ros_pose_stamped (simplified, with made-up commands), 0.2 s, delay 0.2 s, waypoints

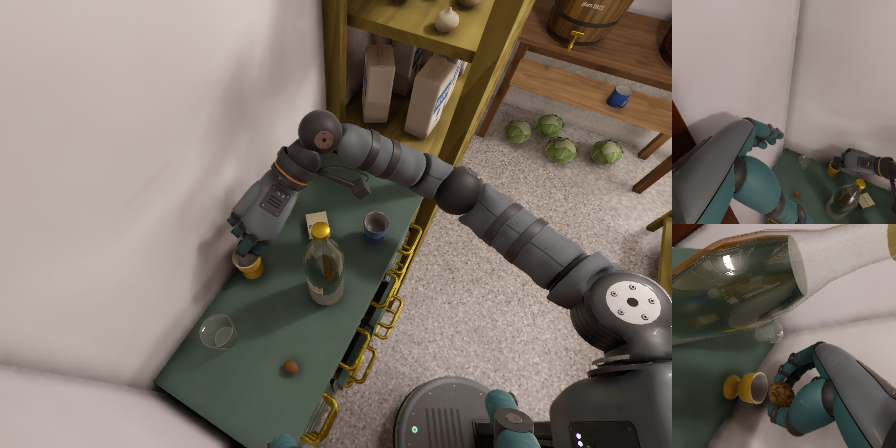R 575 -339 1117, 52 -12 -85, 32 95 6, 24, tips 16 27 124, 24 65 125, 6 67 125, -10 41 62, -22 40 56. L 393 -51 1443, 16 -63 -76, -97 -23 -2, 96, tips 15 12 123, 21 -106 124, 4 -106 125, -13 -107 122, -28 -104 102. Camera 422 -57 1654, 2 -50 -87, -100 -1 -1
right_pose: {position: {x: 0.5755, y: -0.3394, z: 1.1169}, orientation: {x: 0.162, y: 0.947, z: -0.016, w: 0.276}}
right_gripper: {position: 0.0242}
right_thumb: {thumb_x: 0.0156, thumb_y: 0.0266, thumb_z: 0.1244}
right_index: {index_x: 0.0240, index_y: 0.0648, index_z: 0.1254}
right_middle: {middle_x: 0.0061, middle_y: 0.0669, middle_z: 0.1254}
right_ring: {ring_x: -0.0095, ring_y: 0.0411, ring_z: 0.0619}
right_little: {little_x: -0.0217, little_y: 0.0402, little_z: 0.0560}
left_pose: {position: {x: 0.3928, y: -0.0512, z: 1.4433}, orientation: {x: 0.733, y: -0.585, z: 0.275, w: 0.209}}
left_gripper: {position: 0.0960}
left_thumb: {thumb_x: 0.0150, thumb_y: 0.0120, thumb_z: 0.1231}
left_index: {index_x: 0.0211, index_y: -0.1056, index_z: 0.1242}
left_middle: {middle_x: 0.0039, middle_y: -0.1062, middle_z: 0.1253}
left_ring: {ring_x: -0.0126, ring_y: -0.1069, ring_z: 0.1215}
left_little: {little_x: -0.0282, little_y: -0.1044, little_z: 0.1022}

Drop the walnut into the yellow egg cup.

right_pose: {position: {x: 0.5941, y: -0.3267, z: 1.0931}, orientation: {x: 0.088, y: 0.955, z: -0.024, w: 0.283}}
right_gripper: {position: 0.0097}
right_thumb: {thumb_x: 0.0152, thumb_y: 0.0312, thumb_z: 0.1237}
right_index: {index_x: 0.0238, index_y: 0.0627, index_z: 0.1247}
right_middle: {middle_x: 0.0060, middle_y: 0.0636, middle_z: 0.1245}
right_ring: {ring_x: -0.0096, ring_y: 0.0408, ring_z: 0.0620}
right_little: {little_x: -0.0214, little_y: 0.0391, little_z: 0.0573}
left_pose: {position: {x: 0.3925, y: -0.0512, z: 1.4434}, orientation: {x: 0.733, y: -0.585, z: 0.276, w: 0.210}}
